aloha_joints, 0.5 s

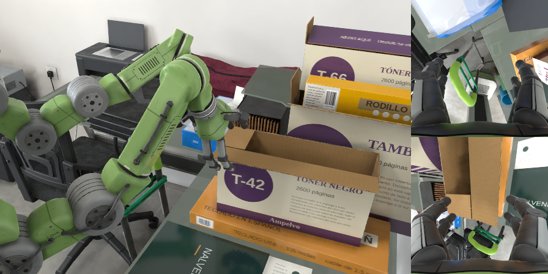R joints -7 14 80 52 129 148 -92, 618 -102 1057, 51 20 -84, -58 -65 -50, 100, tips 18 -60 147, 18 57 147, -18 57 147, -18 -57 147. L joints 8 34 68 14 123 147 -140, 635 262 939, 7 -4 -100, 29 -96 5, 126, tips 18 74 147, 18 -74 147, -18 -74 147, -18 74 147. Torso joints 573. Camera 273 -805 1562, 31 79 -52, 93 -37 0
[0.136, 0.588, 1.193, 0.247, 2.150, 2.570, -2.436, 1.00, 0.018, 0.074, 0.147, 0.018, -0.074, 0.147, -0.018, -0.074, 0.147, -0.018, 0.074, 0.147, -0.114, 0.237, 1.390, 0.902, 2.246, 2.577, -1.608, 0.80, 0.018, -0.060, 0.147, 0.018, 0.057, 0.147, -0.018, 0.057, 0.147, -0.018, -0.057, 0.147, 0.573]

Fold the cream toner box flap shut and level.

[0.136, 0.584, 1.197, 0.248, 2.150, 2.570, -2.436, 1.00, 0.018, 0.074, 0.147, 0.018, -0.074, 0.147, -0.018, -0.074, 0.147, -0.018, 0.074, 0.147, -0.159, 0.339, 1.293, 0.871, 2.263, 2.521, -1.538, 0.79, 0.018, -0.059, 0.146, 0.018, 0.057, 0.147, -0.018, 0.058, 0.147, -0.018, -0.058, 0.147, 0.573]
